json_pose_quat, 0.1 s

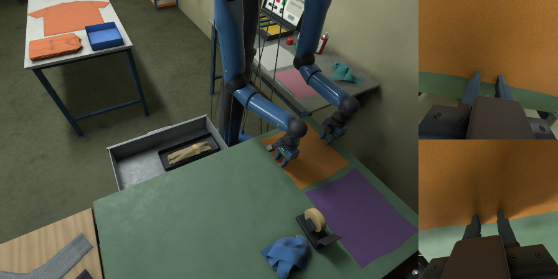R 464 -93 172, 0 0 -100, 100 3 0, 33. L 455 190 172, 0 0 -100, -100 -3 0, 31. Base. Camera 813 -635 1007, -56 28 -78, 43 90 2
{"right": {"position": [0.464, -0.093, 0.172], "rotation": [0.001, 0.695, 0.719, -0.001], "gripper": 0.033}, "left": {"position": [0.455, 0.190, 0.172], "rotation": [0.002, -0.718, 0.696, 0.000], "gripper": 0.031}, "base": [0.000, 0.000, 0.000]}

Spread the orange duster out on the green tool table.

{"right": {"position": [0.464, -0.093, 0.170]}, "left": {"position": [0.455, 0.190, 0.170]}}
